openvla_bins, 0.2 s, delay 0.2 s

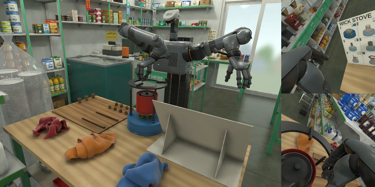R 17 -91 1107, -14 95 29, -85 4 -53, 0, tips 18 39 123, 24 55 125, 6 54 124, -13 53 120. L 484 -56 934, -2 94 33, -18 -33 93, 96, tips 17 13 122, 29 -106 123, 6 -107 125, -18 -107 121. Camera 579, 2 -94 -33

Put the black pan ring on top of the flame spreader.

127 136 132 130 131 131 1 128 128 128 128 128 128 128 128 128 128 128 128 128 128 128 128 128 128 255 128 128 128 128 128 128 128 128 128 128 128 128
